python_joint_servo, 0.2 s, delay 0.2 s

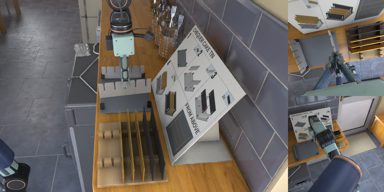R joints -21 37 -22 86 15 57 -8, 597 57 131, 6 -1 -100, 6 -100 1, 2. Torso joints 436. Base. Camera 551 -622 604, 13 78 -62, 99 -13 5
arm.servo_j([-0.369, 0.643, -0.387, 1.495, 0.260, 0.996, -0.137])
arm.gripper.move(0.002)
torso.move(0.436)
base.move(0.000, 0.000, 0.000)

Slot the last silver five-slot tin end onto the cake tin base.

arm.servo_j([-0.381, 0.683, -0.384, 1.517, 0.286, 0.930, -0.077])
arm.gripper.move(0.000)
